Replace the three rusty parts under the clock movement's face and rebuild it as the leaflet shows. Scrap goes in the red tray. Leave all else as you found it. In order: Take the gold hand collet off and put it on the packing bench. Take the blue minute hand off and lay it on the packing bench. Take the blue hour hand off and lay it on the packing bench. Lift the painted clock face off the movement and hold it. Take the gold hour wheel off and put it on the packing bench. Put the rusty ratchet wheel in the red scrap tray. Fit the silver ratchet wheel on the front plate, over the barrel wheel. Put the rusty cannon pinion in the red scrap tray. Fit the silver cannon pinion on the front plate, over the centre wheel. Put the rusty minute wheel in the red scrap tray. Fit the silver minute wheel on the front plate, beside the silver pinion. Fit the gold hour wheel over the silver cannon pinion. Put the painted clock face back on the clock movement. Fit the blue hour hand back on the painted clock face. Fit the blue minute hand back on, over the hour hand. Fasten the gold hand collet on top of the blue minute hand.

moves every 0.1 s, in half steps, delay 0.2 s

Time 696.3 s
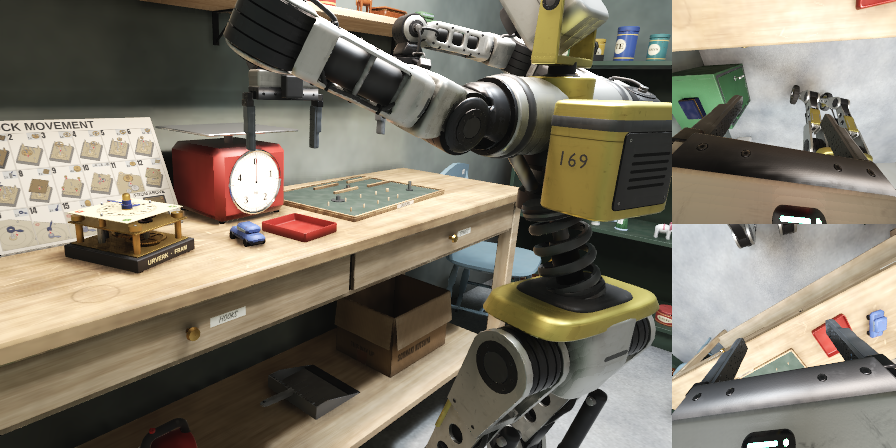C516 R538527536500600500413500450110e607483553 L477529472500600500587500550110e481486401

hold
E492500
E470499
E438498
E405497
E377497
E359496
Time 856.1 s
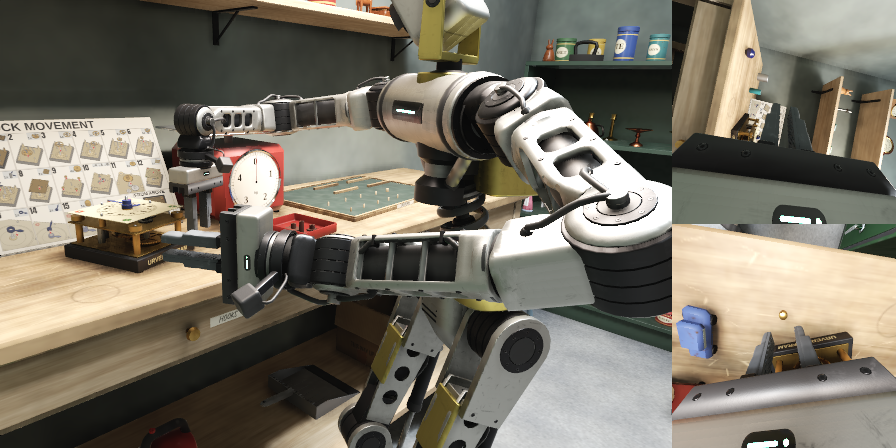C516 R432579496500600500460500408030e466524560 L449551397403500524500400500012e557529342

R500518500
R500504500
hold
hold
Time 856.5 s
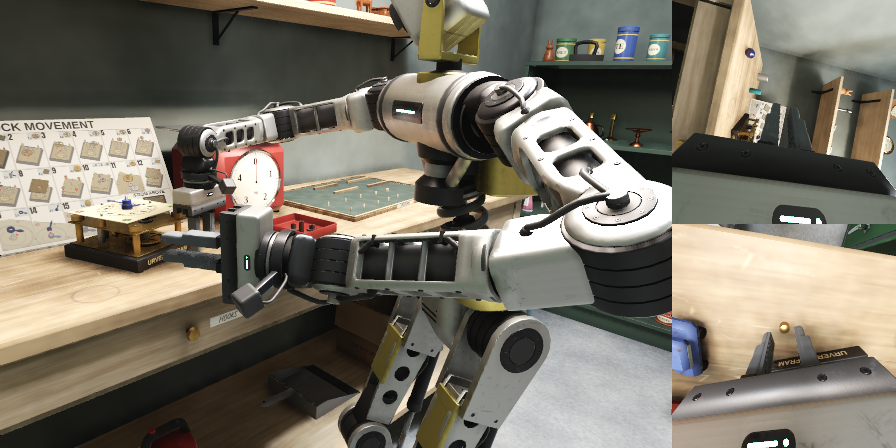C516 R433585496500600500460500408030e466526560 L449551397403500524500400500012e557529342

hold
R500514500500500500497
R499528498
R499534498
R499528498
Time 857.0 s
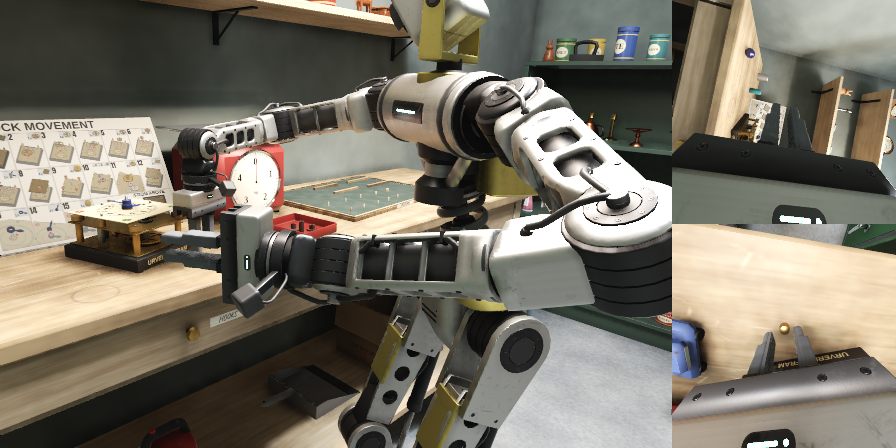C516 R433588496500600500460500408027e466527559 L449551397403500524500400500012e557529342

R500516500
R500506500
hold
hold
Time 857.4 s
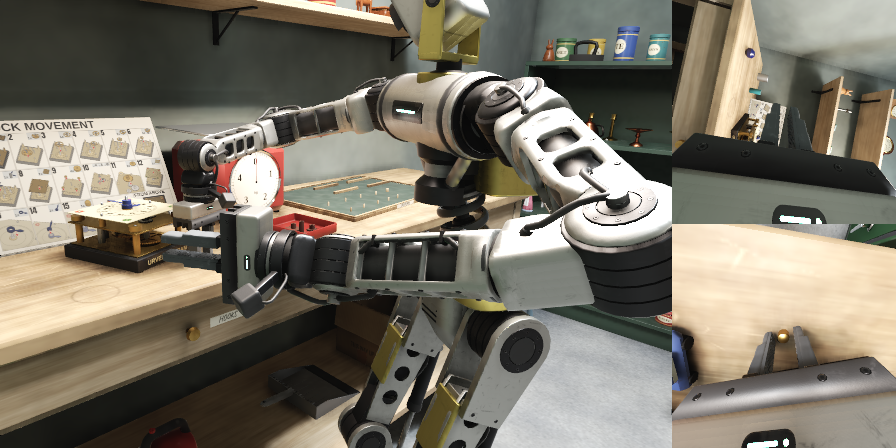C516 R432593496500600500460500408027e466529559 L449551397403500524500400500012e557529342

R500498500500500500473
hold
hold
R500500500
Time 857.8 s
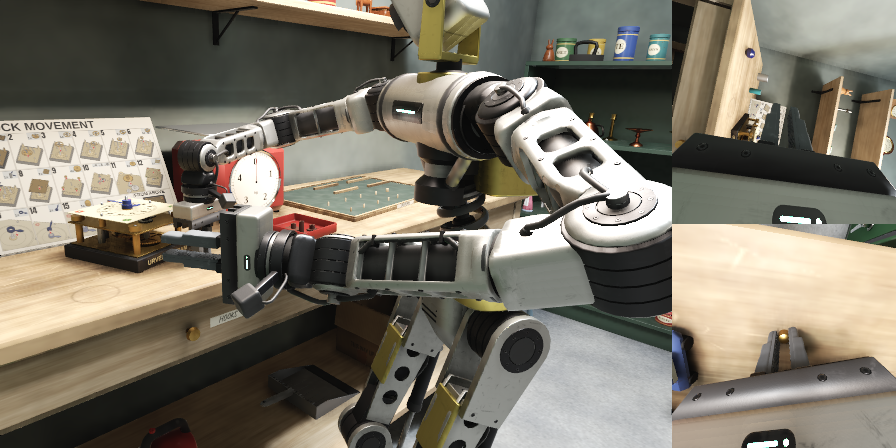C516 R432592496500600500460500408015e466528559 L449551397403500524500400500012e557529342

R500496500
R500478500
R500456500
R500444500
R498442501
R488436501
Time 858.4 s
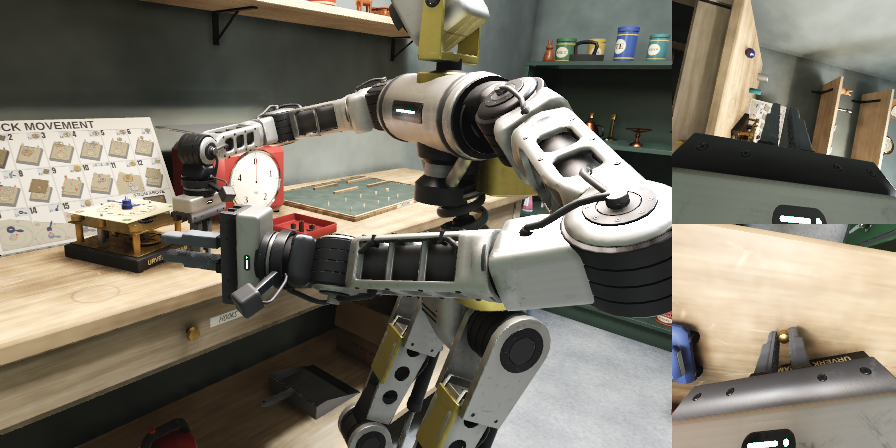C516 R432586496500600500460500408015e466526559 L449551397403500524500400500012e557529342

R478434504
R457434510
R437434513
R421438515
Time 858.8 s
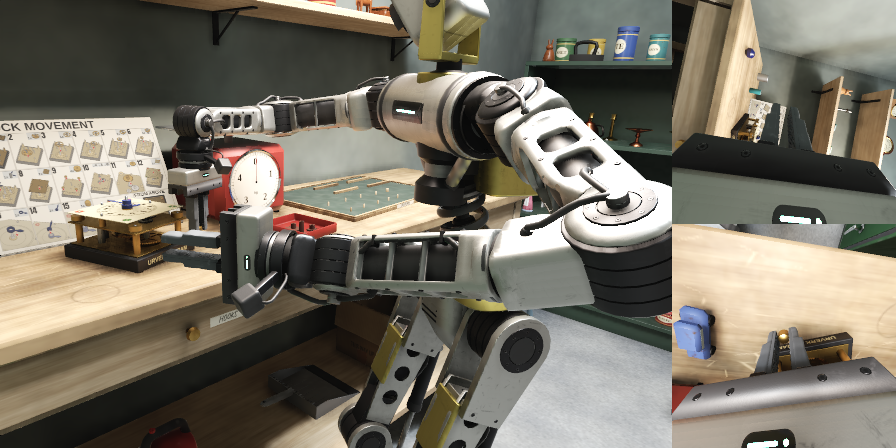C516 R429572497500600500460500408015e465520559 L449551397403500524500400500012e557529342

R411444518
R407446521
R407448521
R409458520
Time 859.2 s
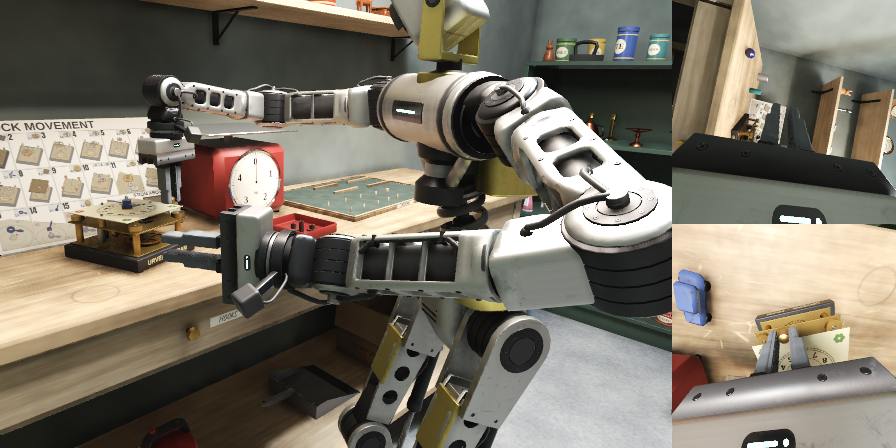C516 R412559500501600500460500408015e460514550 L449551397403500524500400500012e557529342

R418474518
R443502511
R469528506
R488534504
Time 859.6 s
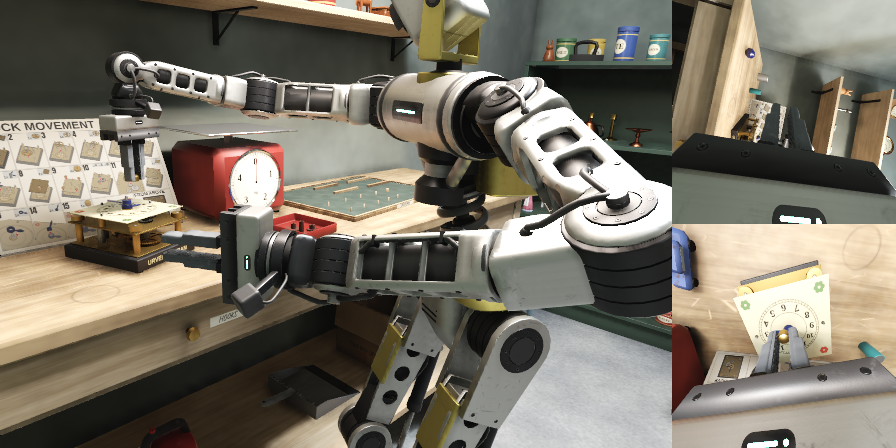C516 R394551504501600500460500408015e456509537 L449551397403500524500400500012e557529342

R497524502
R500510500
R500504500
hold
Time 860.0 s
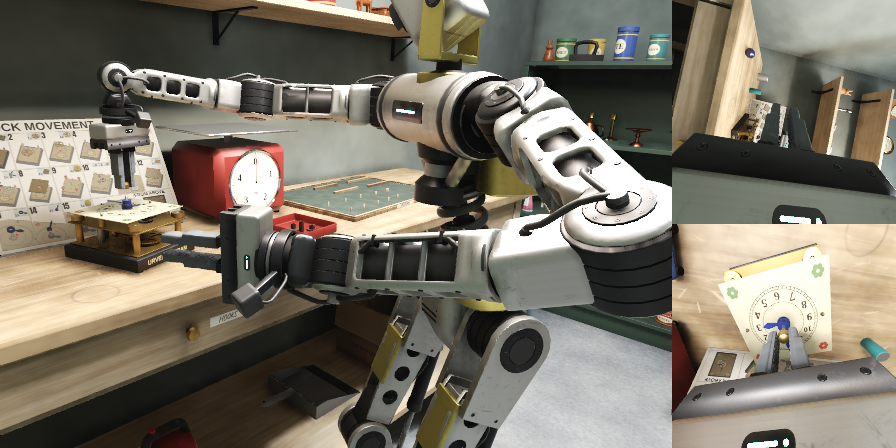C516 R391557505500600500460500408015e455511537 L449550397403500524500400500012e557529342

hold
hold
R500512500
R500522500
R500526500
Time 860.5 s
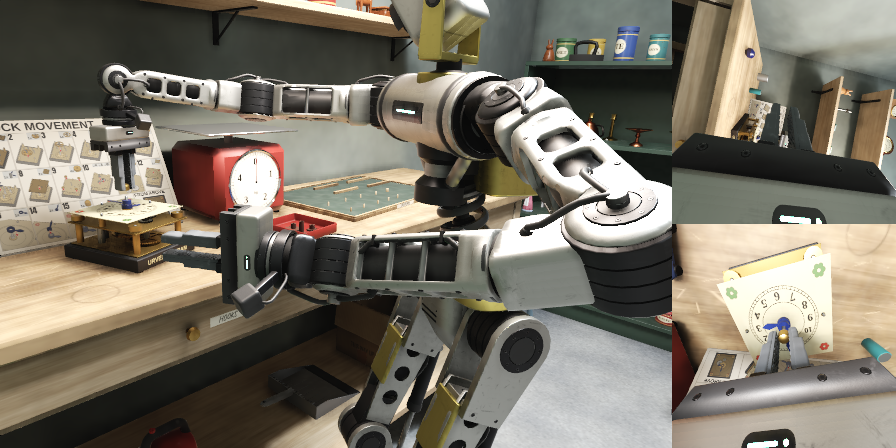C516 R391558505500600500460500408015e455512536 L449551397403500524500400500012e557529342

R500520500
R500512500
hold
hold
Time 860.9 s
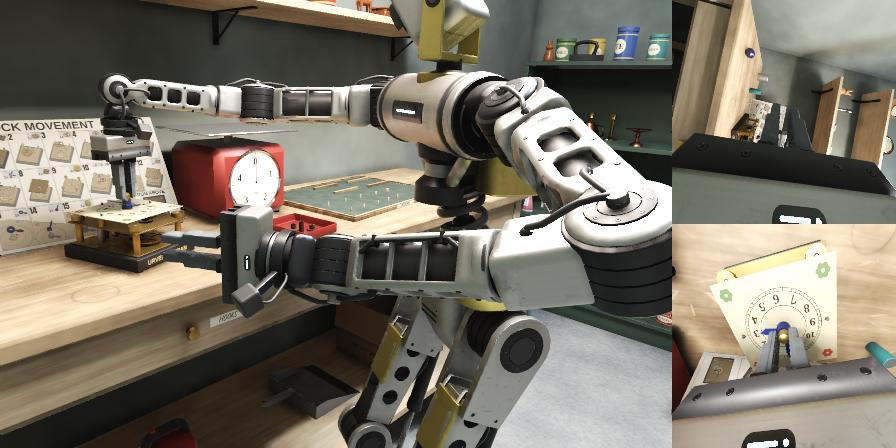C516 R391562505500600500460500408015e455514537 L449550397403500524500400500012e557529342

R500504500500500500513
hold
hold
R500498500
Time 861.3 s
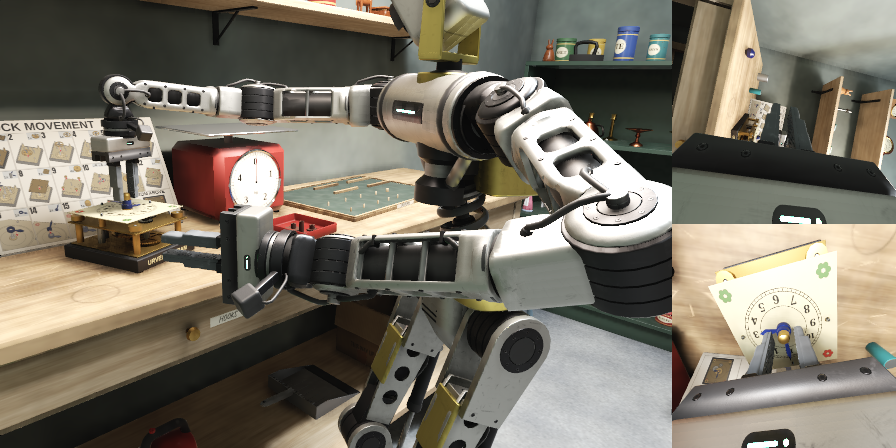C516 R391563505500600500460500408028e456514537 L449551397403500524500400500012e557529342

R500488500
R498472501
R497470500
R499484498
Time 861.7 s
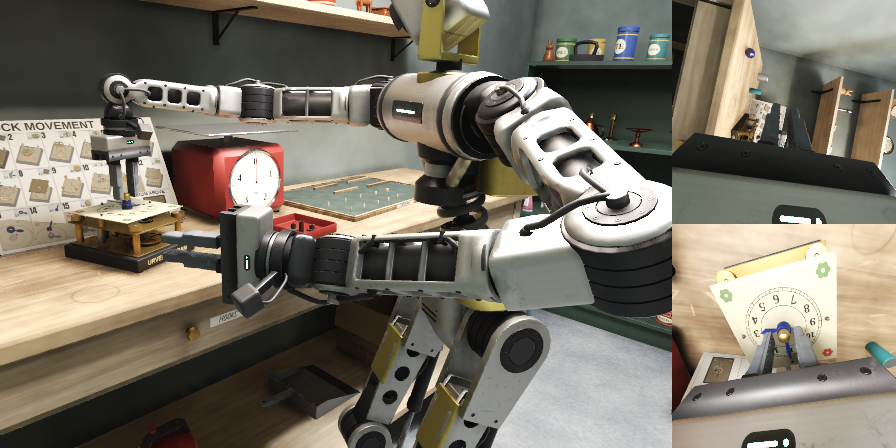C516 R391559505500600500460500408028e455513537 L449551397403500524500400500012e557529342

hold
R500500500
hold
R500500500500500500472
R500500500
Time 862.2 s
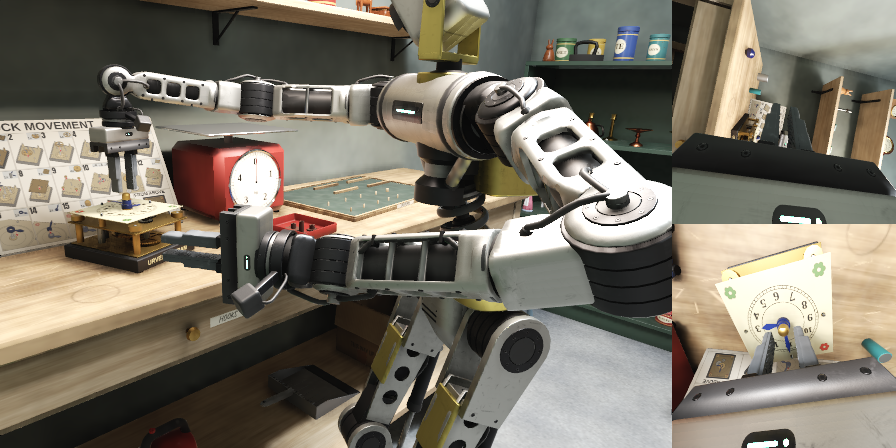C516 R391558505500600500460500408028e455512536 L449551397403500524500400500012e557529342

hold
hold
R500502500
R500506500
R500510500
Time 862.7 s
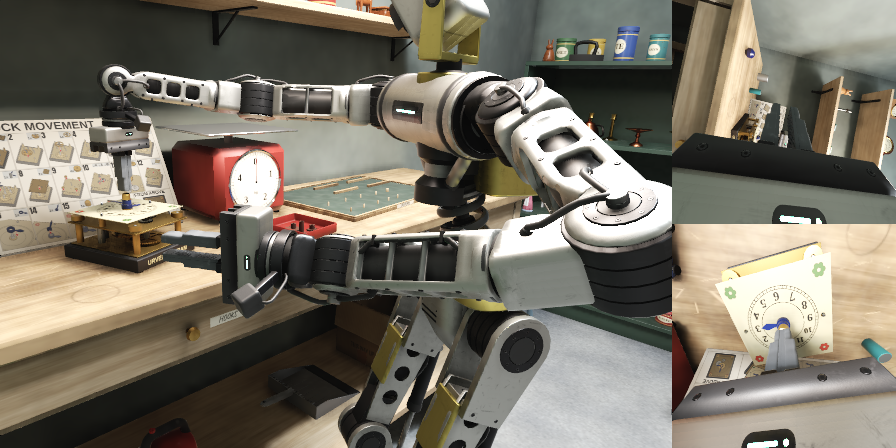C516 R391558505500600500460500408000e455512536 L449551397403500524500400500012e557529342

R500510500
R500508500
R500512500
R500516500
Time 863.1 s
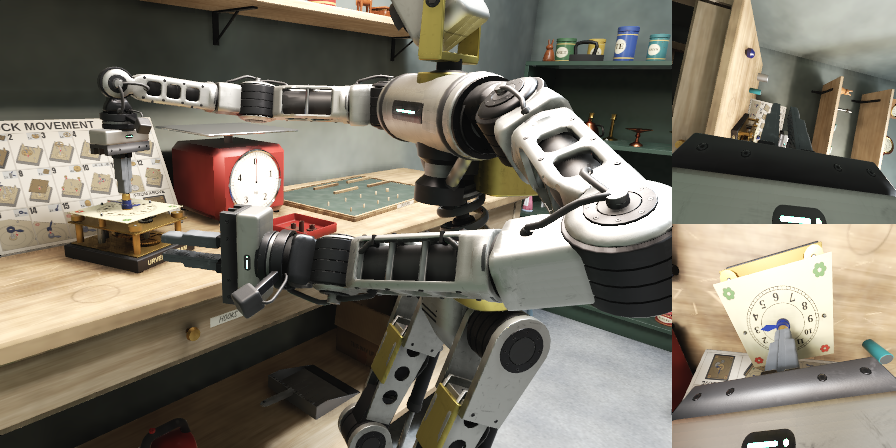C516 R391559505500600500460500408000e455512536 L449550397403500524500400500012e557529342

R500520500
R500524500
R500526500
R497502500500500500500
R500502500
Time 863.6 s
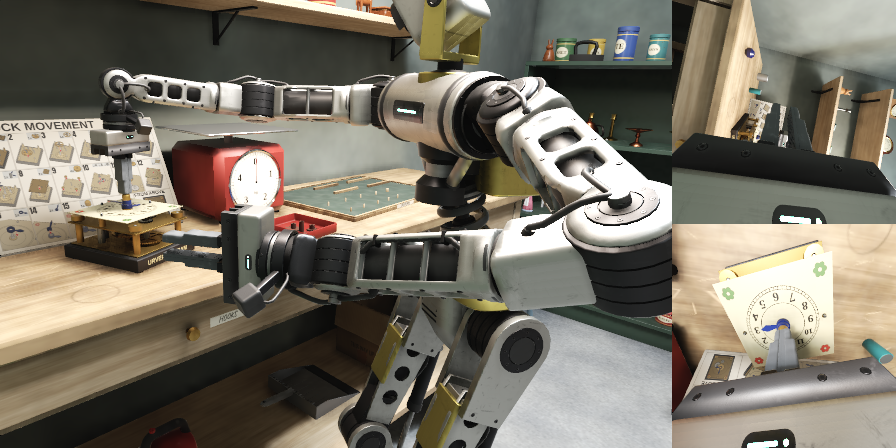C516 R391559505499600500460500408000e455512537 L449550397403500524500400500012e557529342

hold
hold
R500502500
hold
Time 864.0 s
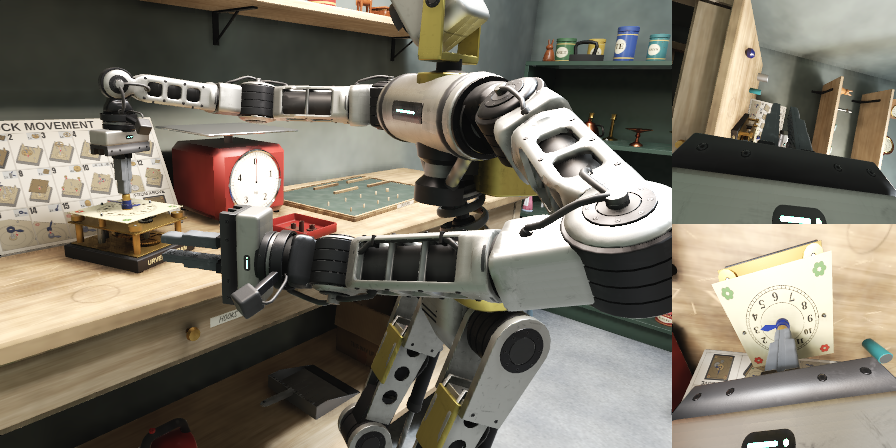C516 R391559505499600500460500408000e455512537 L449550397403500524500400500012e557529342

hold
R500494500500498497500
R501484502
R500482500500500500500
R500490500
hold
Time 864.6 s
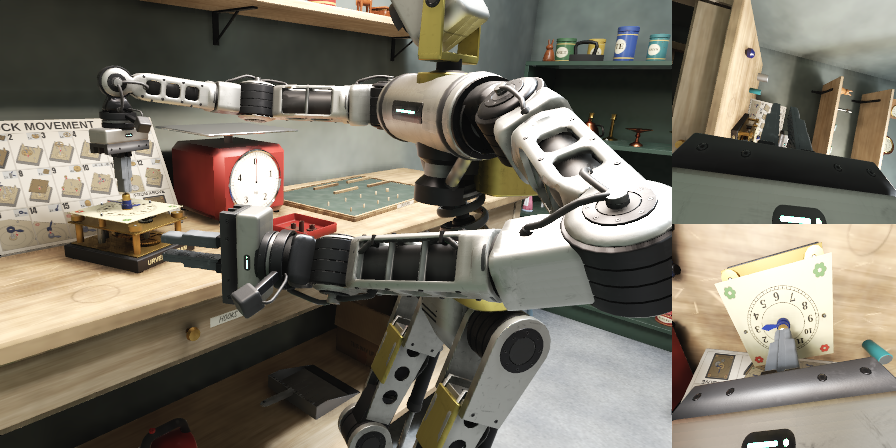C516 R391557505500600500461500408000e455511536 L449551397403500524500400500012e557529342

hold
R510490474500500500540
R523480447
R531472426
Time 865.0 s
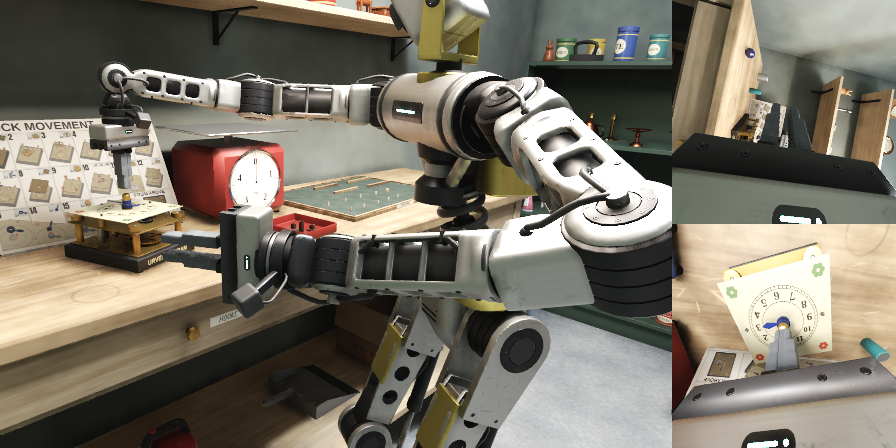C516 R391557505500600500460500408000e455511536 L449551397403500524500400500012e557529342

R533468419
R535468415
R537468414
R535468415
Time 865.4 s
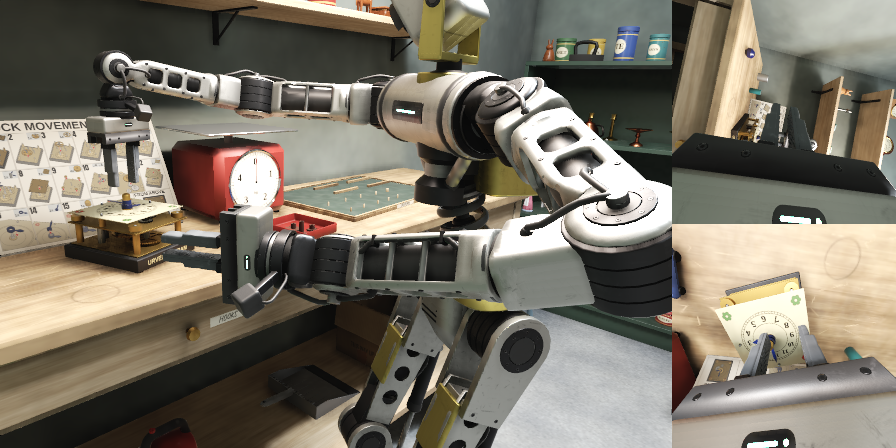C516 R398550488500600500461500408040e454508530 L449551397403500524500400500012e557529342

R533468419
R527476434
R521482451
R512490473
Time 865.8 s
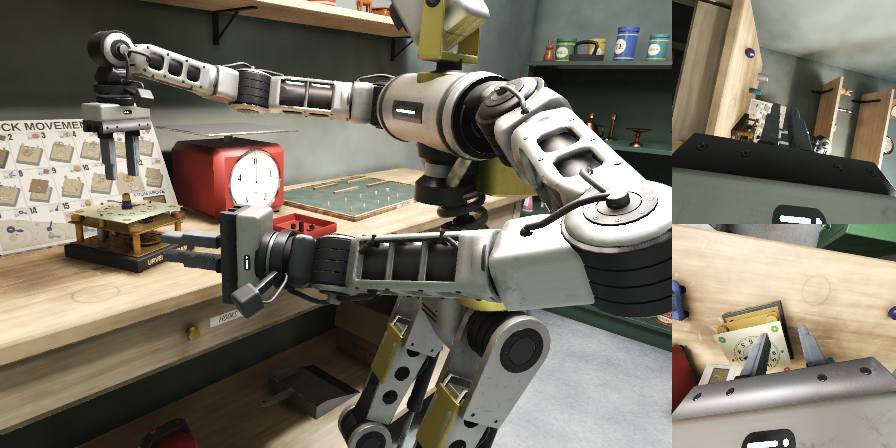C516 R405544470500600500461500408040e454505520 L449551397403500524500400500012e557529342

hold
hold
hold
hold
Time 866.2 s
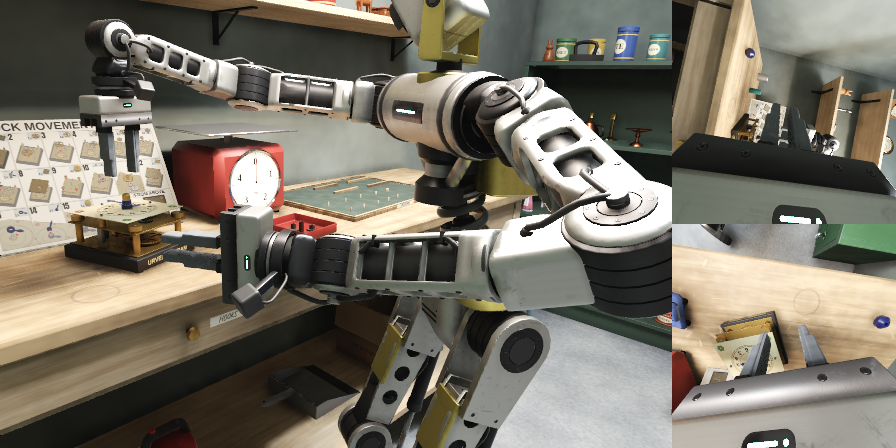C516 R407542466500600500461500408040e454504518 L449551397403500524500400500012e557529342

hold
R498502501
hold
hold
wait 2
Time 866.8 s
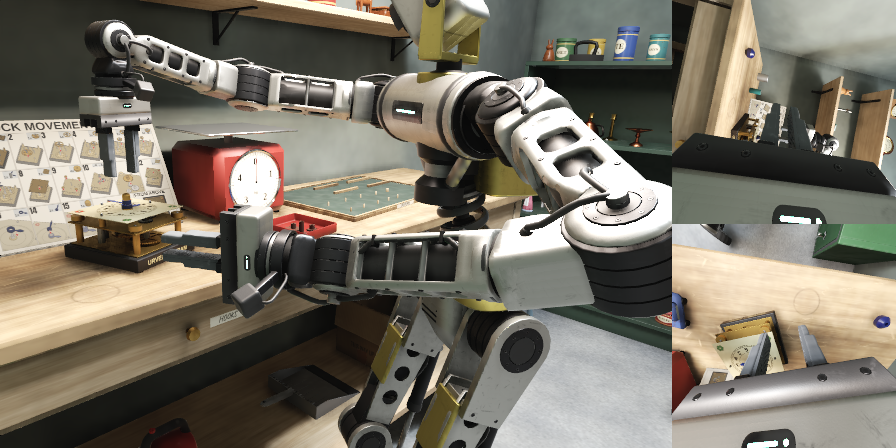C516 R407542466500600500461500408040e454505518 L449551397403500524500400500012e557529342

hold
hold
hold
hold
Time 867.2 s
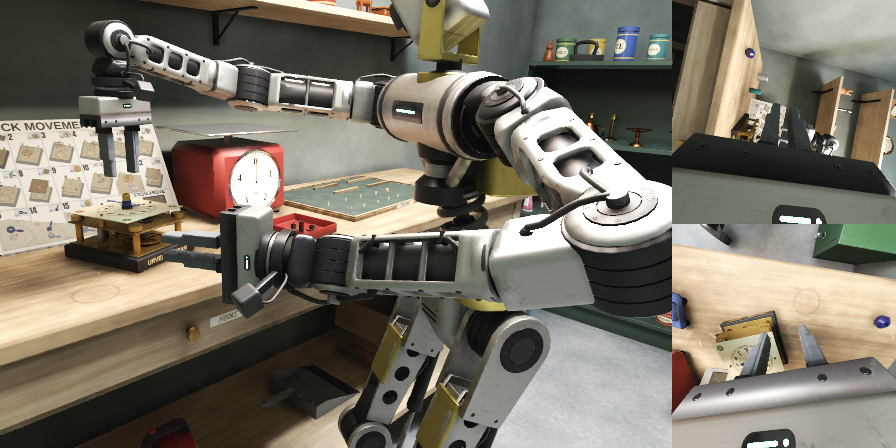C516 R407542466500600500461500408040e454505518 L449551397403500524500400500012e557529342

hold
hold
hold
hold
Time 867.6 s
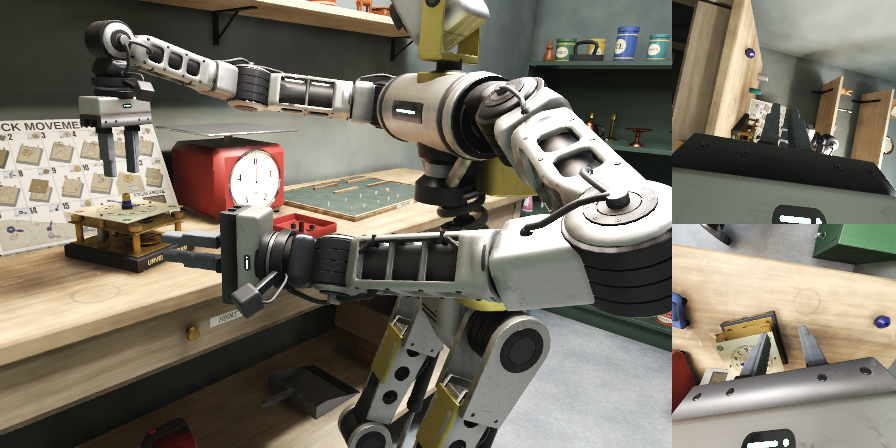C516 R407542466500600500461500408040e454505518 L449551397403500524500400500012e557529342

done
